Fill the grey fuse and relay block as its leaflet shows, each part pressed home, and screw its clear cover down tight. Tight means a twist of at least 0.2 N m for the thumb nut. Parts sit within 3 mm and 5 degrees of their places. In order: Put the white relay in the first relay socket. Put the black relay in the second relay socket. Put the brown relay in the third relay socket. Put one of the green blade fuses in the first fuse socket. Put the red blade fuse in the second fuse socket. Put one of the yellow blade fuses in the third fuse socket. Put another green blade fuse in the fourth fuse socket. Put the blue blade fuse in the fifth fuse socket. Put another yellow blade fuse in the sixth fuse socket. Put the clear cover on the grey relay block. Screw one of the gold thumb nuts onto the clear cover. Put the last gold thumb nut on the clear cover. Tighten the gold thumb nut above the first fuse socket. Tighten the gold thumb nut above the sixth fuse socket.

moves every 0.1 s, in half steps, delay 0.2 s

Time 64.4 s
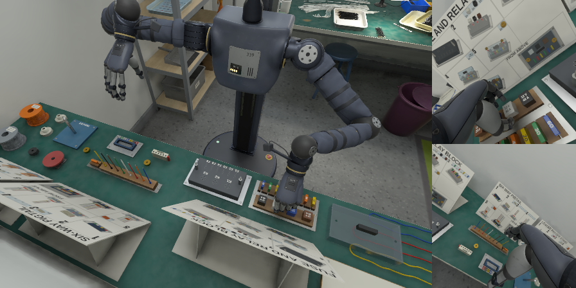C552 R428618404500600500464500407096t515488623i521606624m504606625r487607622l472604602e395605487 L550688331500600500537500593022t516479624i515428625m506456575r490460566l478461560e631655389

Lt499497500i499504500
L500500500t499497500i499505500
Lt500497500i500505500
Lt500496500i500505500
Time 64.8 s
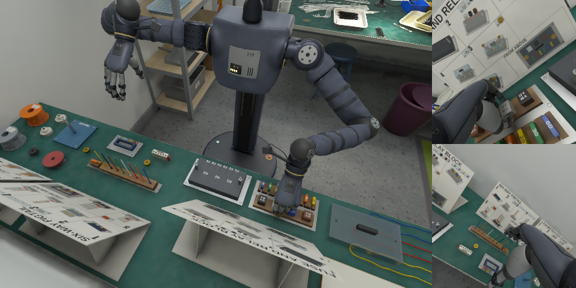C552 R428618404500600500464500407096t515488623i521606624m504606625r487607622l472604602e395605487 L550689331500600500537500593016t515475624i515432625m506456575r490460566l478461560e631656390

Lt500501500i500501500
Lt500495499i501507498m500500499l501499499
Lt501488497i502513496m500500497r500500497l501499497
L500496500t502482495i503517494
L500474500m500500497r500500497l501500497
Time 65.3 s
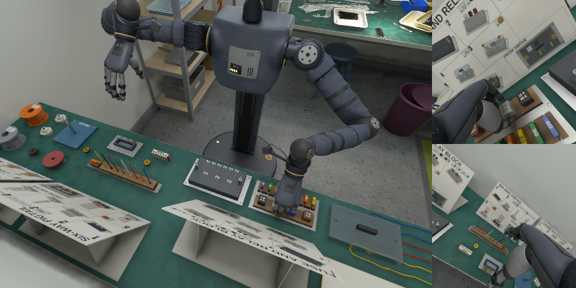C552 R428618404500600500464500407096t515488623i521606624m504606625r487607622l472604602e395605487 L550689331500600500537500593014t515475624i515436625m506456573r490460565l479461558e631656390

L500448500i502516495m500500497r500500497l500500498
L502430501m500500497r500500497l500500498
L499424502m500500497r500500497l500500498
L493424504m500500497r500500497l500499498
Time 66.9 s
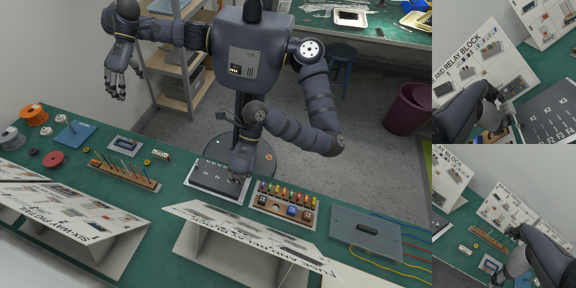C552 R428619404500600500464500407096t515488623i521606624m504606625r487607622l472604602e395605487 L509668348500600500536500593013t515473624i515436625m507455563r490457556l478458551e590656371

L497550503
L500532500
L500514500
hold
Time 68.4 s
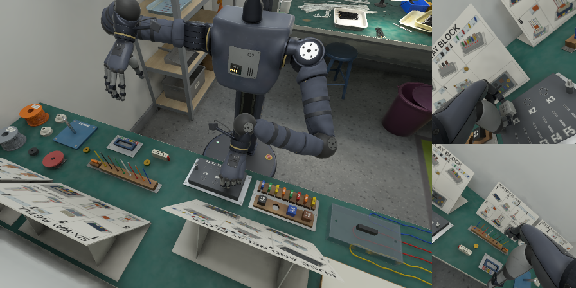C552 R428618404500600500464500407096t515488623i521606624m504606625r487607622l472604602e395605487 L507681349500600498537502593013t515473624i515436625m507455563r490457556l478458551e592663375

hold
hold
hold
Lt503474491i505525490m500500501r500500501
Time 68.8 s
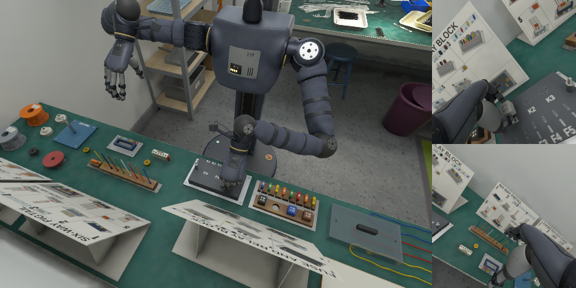C552 R428618404500600500464500407096t515488623i521606624m504606625r487607622l472604602e395605487 L507682349500600498537502593013t515473624i515436625m507455563r490457556l478458551e593663376

L500504500t504463484i507535482
L500506500t504462483i505537481
L499508502m500500499r500500499
L500512500
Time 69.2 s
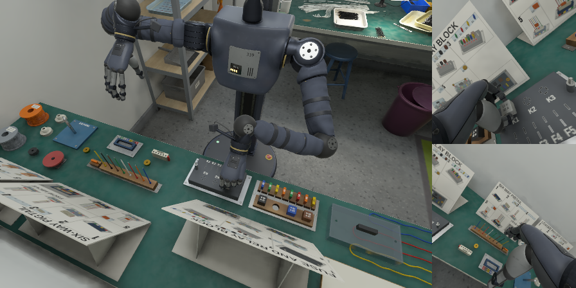C552 R428618404500600500464500407096t515488623i521606624m504606625r487607622l472604602e395605487 L507683349500600498537502593012t516472624i519436625m507455564r490457557l478458551e593663376

L501514498t505463484
L502516499
L501520498
L500522500
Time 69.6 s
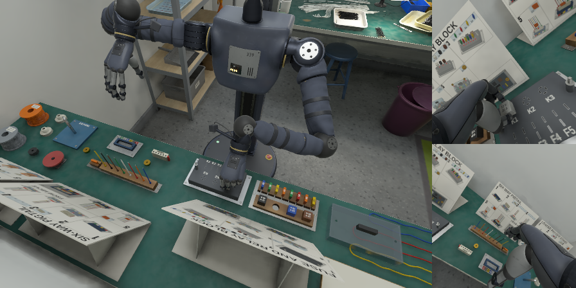C552 R428618405500600500464500407096t515488623i521606624m504606625r487607622l472604602e395605487 L507683349499600498537503593012t515472624i516436625m507455563r490457556l478458551e593664376

L500524500
R499502496500500500500 L501528498
L501530498
hold
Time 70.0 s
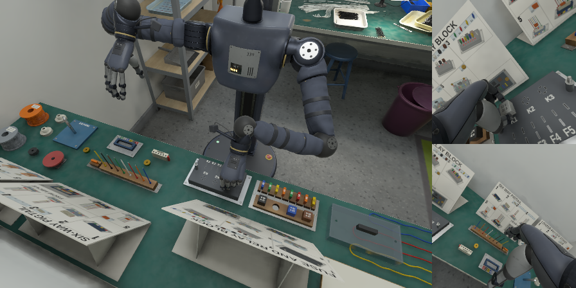C552 R428618405500600500464500407096t515488623i521606624m504606625r487607622l472604602e395605487 L507684349499600497537503593012t515472624i516436625m507455563r490457556l478458551e593664376

hold
hold
L500510500e504496499
L500500500
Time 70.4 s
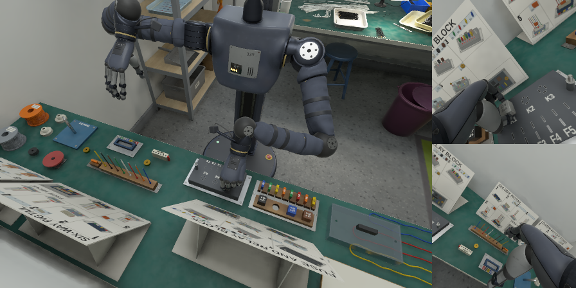C552 R428618405500600500464500407096t515488623i521606624m504606625r487607622l472604602e395605487 L507685349499600497537503593012t515472624i516436625m507455563r490457556l478458551e593664377

L500498500
L500498500t503471489i504529487
Lt501490497i501510497
Lt500501500i499499500
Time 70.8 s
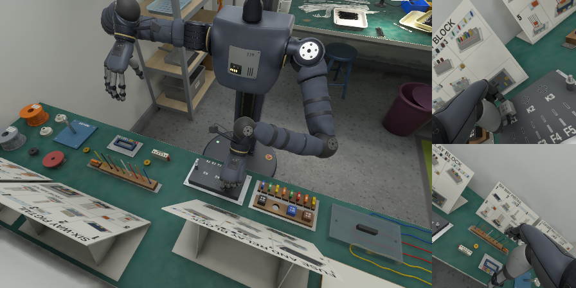C552 R428619404500600500464500407096t515488623i521606624m504606625r487607622l472604602e395605487 L507684349500600498537502593012t515472624i517436625m507455563r490457556l478458551e593663376

Lt500502500i499498500
Lt500503500i500497500
Lt500503500i500496500
Lt500505500i499495500m500501505r500500503l500501504
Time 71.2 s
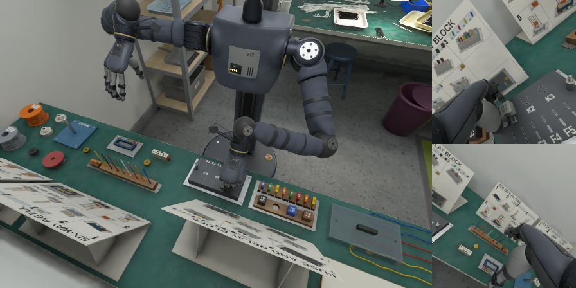C552 R428619404500600500464500407096t515488623i521606624m504606625r487607622l472604602e395605487 L507684349500600498537502593016t515475624i516433625m507455563r490457556l478458551e593663376

Lt500503500m500501506r500501504l500501503
Lm500500506r500502507l501502506
Lt500500501m500500506r500501504l500501503
Lm500500505r500499504l500500503
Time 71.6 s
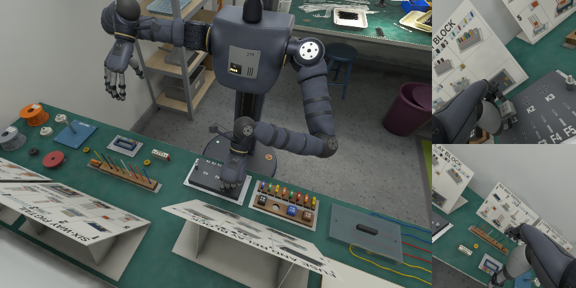C552 R428619404500600500464500407096t515488623i521606624m504606625r487607622l472604602e395605487 L507684349500600498537502593022t515479624i515428625m507456568r490459560l478460555e593663376

Lm500501504r500500502l500500502
Lt500499500m500500502r500500502
hold
Lr500501501l501500501
L500496500r500501501
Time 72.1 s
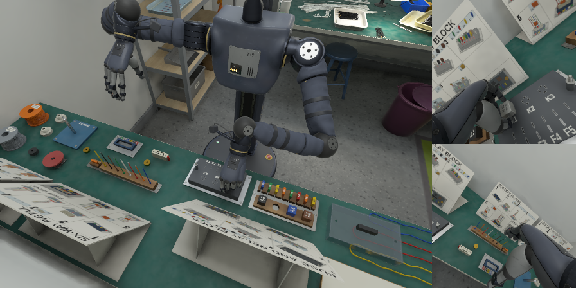C552 R428619404500600500464500407096t515488623i521606624m504606625r487607622l472604602e395605487 L507684349500600498537502593021t515478625i515428625m507456574r490459565l478461558e593663376

L500476500
L502454501r500500501
L509442496
L521442491t500503500i500497500
L547458480
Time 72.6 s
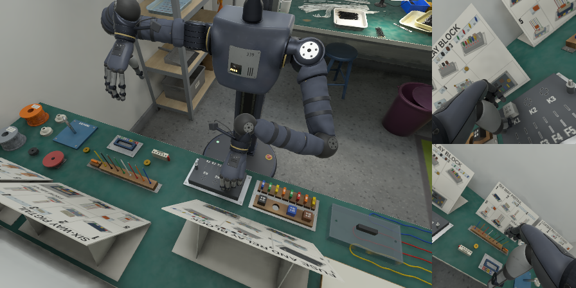C552 R428619404500600500464500407096t515488623i521606624m504606625r487607622l472604602e395605487 L508678349500600498537502593021t515478625i515428625m507456574r490460566l479461559e592660374

L570480471502500501500
L582494466e582482512
L585500463502500499500
L580506466
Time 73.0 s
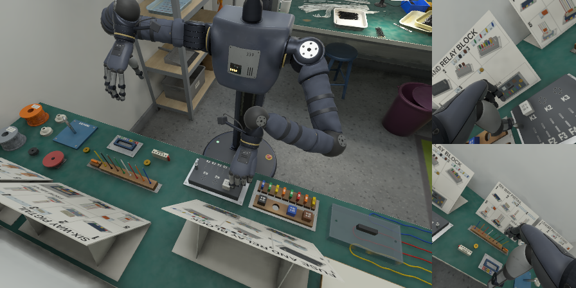C552 R428619404500600500464500407096t515488623i521606624m504606625r487607622l472604602e395605487 L521670343499600499537502593025t515481625i515425625m507456574r490460566l479461559e604656374

L570514469
L551534479502500501500
L530550487
L514554495
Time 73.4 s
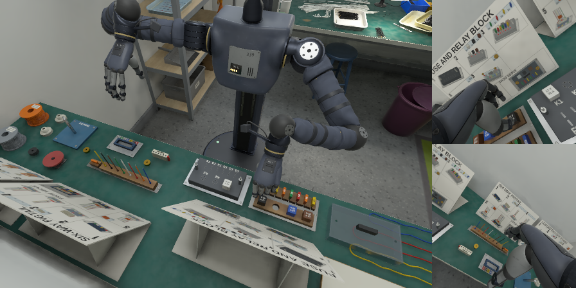C552 R428619404500600500464500407096t515488623i521606624m504606625r487607622l472604602e395605487 L535672337500600499537501593025t515481625i515425625m507456574r490460566l479461559e619654380

L504546499
L500528500
L498512499
L498504499
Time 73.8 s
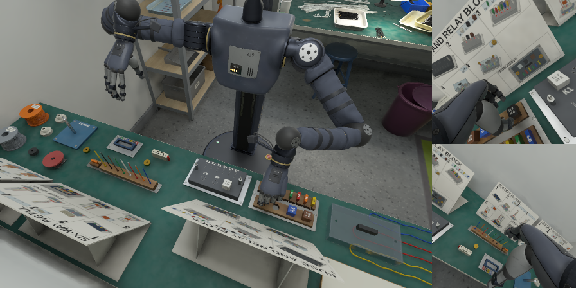C552 R428619404500600500464500407096t515488623i521606624m504606625r487607622l472604602e395605487 L538683336500600501537500593025t515481625i515425625m507456574r490460566l479461559e622657383

hold
hold
hold
hold
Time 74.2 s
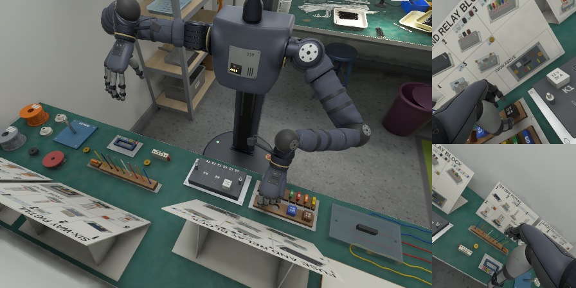C552 R428619404500600500464500407096t515488623i521606624m504606625r487607622l472604602e395605487 L538684336500600500537500593025t515481625i515425625m507456574r490460566l479461559e622657383

L501514502
L503528503t501495500i500504500
L501528502t501494500i500505500
L500518500t500494500i500505500
L500510500t500495500i500505500
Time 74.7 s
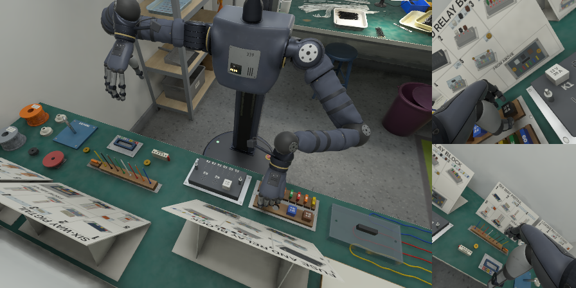C552 R428619404500600500464500407096t515488623i521606624m504606625r487607622l472604602e395605487 L538689336500600500537500593019t515476625i515429626m507456574r490460566l479461559e622659385

Lt500496500i500505500
Lt500496500i500505500
Lt500500499i500501500
Lt500494498i500507498r500500499
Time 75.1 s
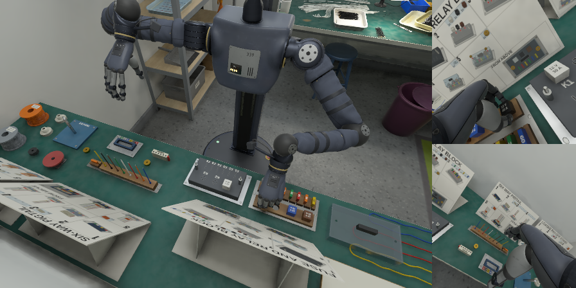C552 R428619404500600500464500407096t515488623i521606624m504606625r487607622l472604602e395605487 L538689336500600500537500593014t515473625i515432626m507456574r490460566l479461559e622659385

Lt501487496i502513496m500500497r500500497l500500497
Lt501482495i502517494
Li502516495m500500497r500500497
L499496502m500500497r500500497l501499498
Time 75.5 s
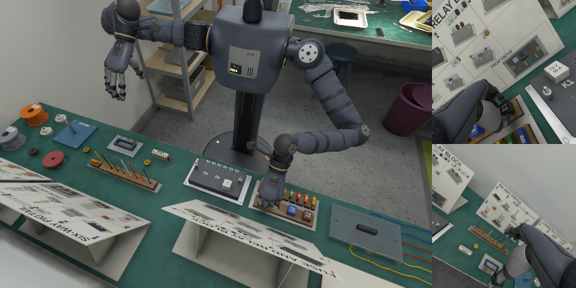C552 R428619404500600500464500407096t515488623i521606624m504606625r487607622l472604602e395605487 L538690336500600500537500593012t515472624i515434625m507456572r490460564l479460557e622659385

L500476500m500500497l501499498
L500450500m500500497r500500497l501499498
L500432500m500500497r500500497l500500498
L499426502
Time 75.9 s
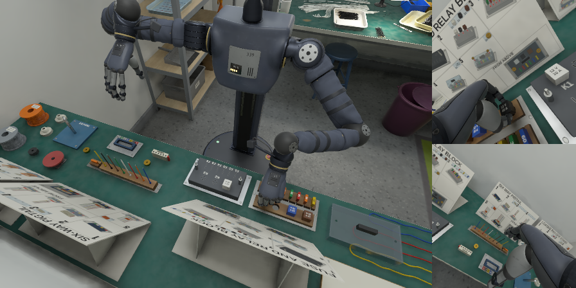C552 R428619404500600500464500407096t515488623i521606624m504606625r487607622l472604602e395605487 L538684336500600500537500593012t515472624i515435625m507456568r490460561l479459555e622657384

L491426504m500500497r500499497l500500498
L479432509e469476469
L454454519m500500497l500499498e449486466
L428476530
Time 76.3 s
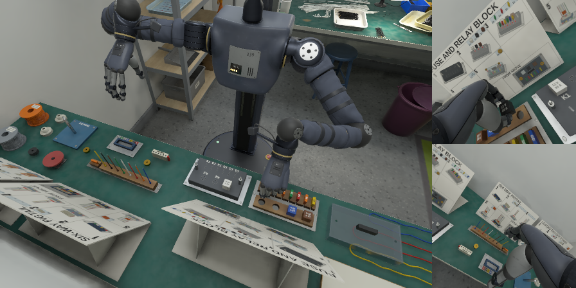C552 R428619404500600500464500407096t515488623i521606624m504606625r487607622l472604602e395605487 L536668337500600500537500593012t515472624i515435625m507456565r490459557l479459552e618653378

L412490534m500499498r499499499
L407496537
L409500538
L411502538
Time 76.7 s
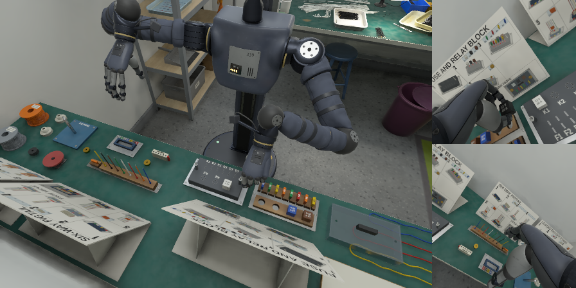C552 R428619404500600500464500407096t515488623i521606624m504606625r487607622l472604602e395605487 L518665344500600500537500593012t515472624i515435625m507455562r490458556l478459551e600654372

L416506535
L426516530
L449538521
L470554513e489520511
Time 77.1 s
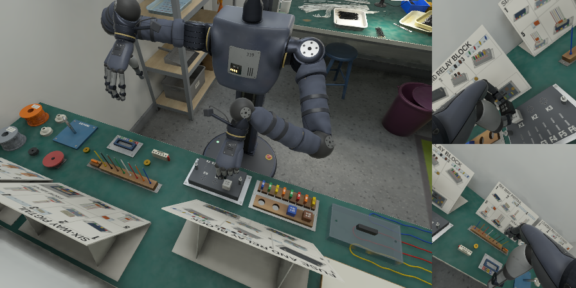C552 R428619404500600500464500407096t515488623i521606624m504606625r487607622l472604602e395605487 L500667352500600500537500593012t515472624i515435625m507455562r490458556l478459551e581656370

L488556505
L498548501
L502532501
L500514500
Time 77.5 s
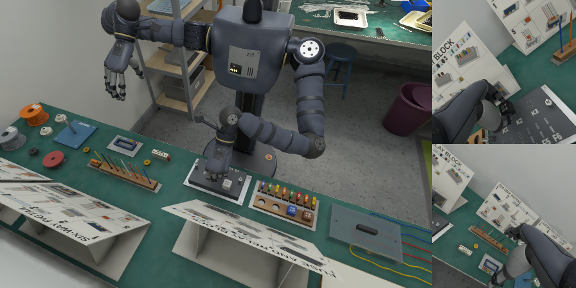C552 R428619404500600500464500407096t515488623i521606624m504606625r487607622l472604602e395605487 L496679353500600500537500593012t515472624i515435625m507455562r490458556l478459551e580660373

hold
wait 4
L501500502
L503500505498500499500
hold
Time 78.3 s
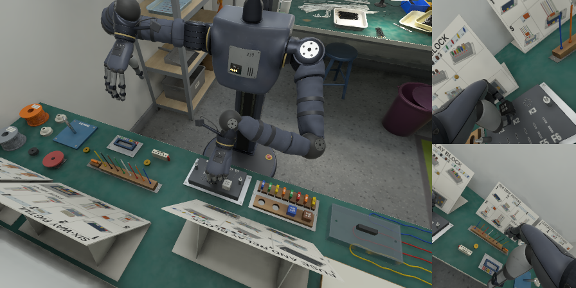C552 R428619404500600500464500407096t515488623i521606624m504606625r487607622l472604602e395605487 L496680353500600500537500593012t515472624i515435625m507455562r490458556l478459551e581661373

L502502501
L500506500
L500508500
L500508500
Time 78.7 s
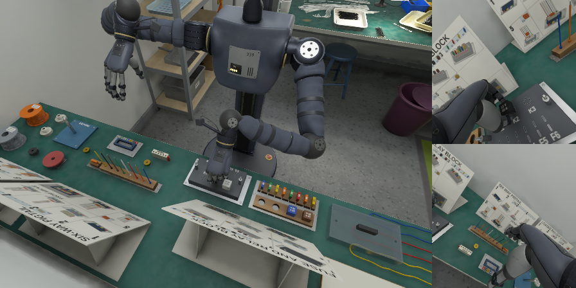C552 R428619404500600500464500407096t515488623i521606624m504606625r487607622l472604602e395605487 L496681354500600499537501593012t515472624i515435625m507455562r490458556l478459551e581661374

L500508500
hold
L500506500
hold
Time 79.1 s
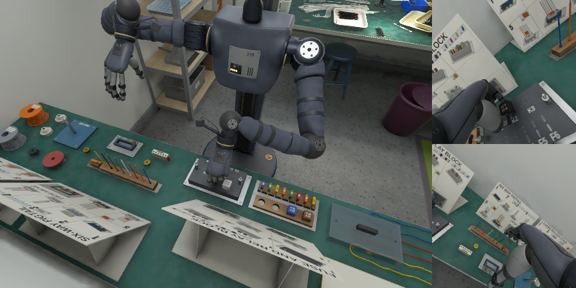C552 R428618404500600500464500407096t515488623i521606624m504606625r487607622l472604602e395605487 L496682354500600499537501593012t515472624i515435625m507455562r490458556l478459551e582662374

hold
L500508500t503474491i504524491m500500501r500499500
Lt505463483i507535483
L500510500t505462483
L500512500i507536483
L500514500i507536482
L502512501
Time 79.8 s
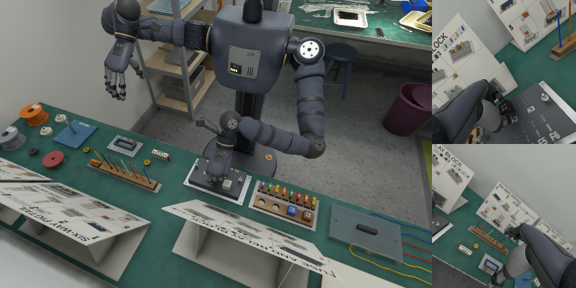C552 R428619404500600500464500407096t515488623i521606624m504606625r487607622l472604602e395605487 L496683354500600499537501593011t515471624i515435625m507455563r490457556l478459551e582662374

L502514501
L502518501
L500520500
L500522500
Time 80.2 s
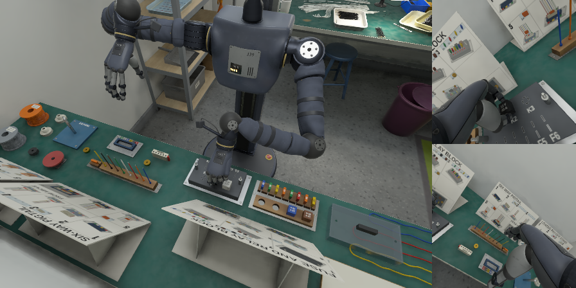C552 R428618405500600500464500407096t515488623i521606624m504606625r487607622l472604602e395605487 L496683354499600499537501593011t515471624i515435625m507455563r490457556l478459551e582663375

L502526501
L502528501
L500524500
hold
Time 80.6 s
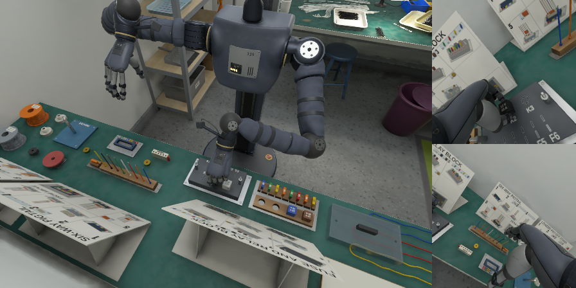C552 R428618405500600500464500407096t515488623i521606624m504606625r487607622l472604602e395605487 L496685354499600499537502593011t515470624i515435625m507455563r490457556l478459551e583663375

hold
hold
L500510500
L500498500
L499498502
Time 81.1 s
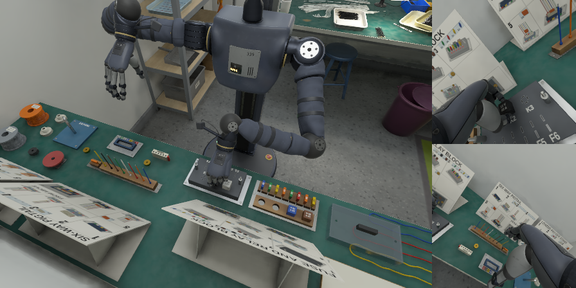C552 R428618405500600500464500407096t515488623i521606624m504606625r487607622l472604602e395605487 L496685354500600499537501593011t515470624i515435625m507455563r490457556l478459551e582663375

L499498502t504471488i505528488
Lt501490497i501510497
Lt500501500i501499500
Lt500502500i501498500
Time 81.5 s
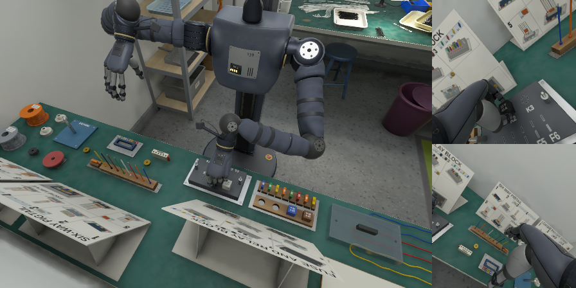C552 R428619404500600500464500407096t515488623i521606624m504606625r487607622l472604602e395605487 L496685354500600499537501593012t514471624i515434625m507455563r490457556l478459551e582663375

Lt500503500i500498500
Lt500504500i500497500
L500500500t501505500i500496500m500501505r500501502l500500503
Lm500500506r500502506l500501503
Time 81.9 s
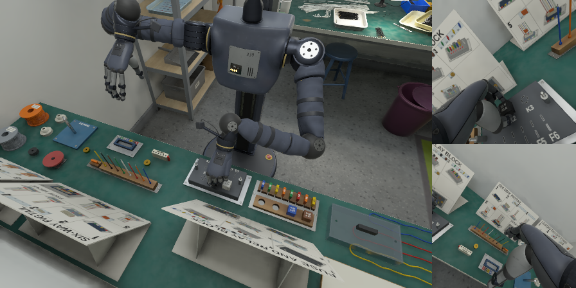C552 R428618404500600500464500407096t515488623i521606624m504606625r487607622l472604602e395605487 L496684354500600499537501593017t514474624i515431625m507455563r490457556l478459551e582663375

Li500499500m499500506r500500505l501502506
Lm499500506r500501503l500501504
Lr500500502
Lm500500502r500500502l500500502
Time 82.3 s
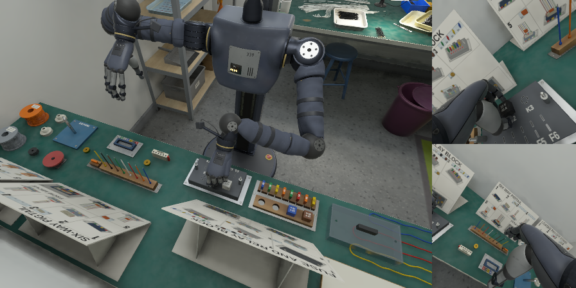C552 R428619404500600500464500407096t515488623i521606624m504606625r487607622l472604602e395605487 L496684354500600499537501593021t515478624i515428625m506456570r490459562l479460556e582663375

Lm500500502r500500502
Lr500500502
Lr500500502l501500501
L500496500m500500501r500500502
L500474500r500501501
L502448501r500501501l500501501
